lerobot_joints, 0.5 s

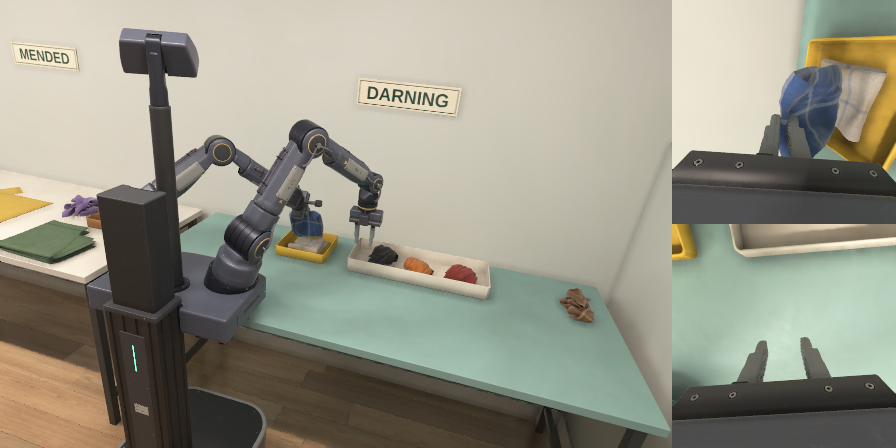R joints 14 20 -27 92 -8 58 -35, 390 -491 211, 0 0 -100, 1 -100 0, 41. L joints -51 71 -9 69 -82 42 16, 606 -196 195, 83 0 -56, -56 0 -83, 10. Torso joints 559. Base. Camera -972 -731 861, 89 23 -40, 28 -96 8
{"right_j1.pos": 13.8, "right_j2.pos": 19.6, "right_j3.pos": -27.1, "right_j4.pos": 91.5, "right_j5.pos": -7.9, "right_j6.pos": 58.1, "right_j7.pos": -35.5, "right_grip.pos": 37, "left_j1.pos": -51.1, "left_j2.pos": 70.9, "left_j3.pos": -8.7, "left_j4.pos": 69.0, "left_j5.pos": -81.7, "left_j6.pos": 42.1, "left_j7.pos": 16.0, "left_grip.pos": 9, "t1.pos": 558.7, "forward.pos": 0.0, "left.pos": 0.0, "turn_left.pos": 0.0}

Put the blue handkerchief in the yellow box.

{"right_j1.pos": 13.8, "right_j2.pos": 19.6, "right_j3.pos": -27.1, "right_j4.pos": 91.5, "right_j5.pos": -7.9, "right_j6.pos": 58.1, "right_j7.pos": -35.5, "right_grip.pos": 37, "left_j1.pos": -45.2, "left_j2.pos": 76.4, "left_j3.pos": -6.7, "left_j4.pos": 57.2, "left_j5.pos": -78.1, "left_j6.pos": 41.0, "left_j7.pos": 6.3, "left_grip.pos": 8, "t1.pos": 558.7, "forward.pos": -0.1, "left.pos": 0.1, "turn_left.pos": 0.0}
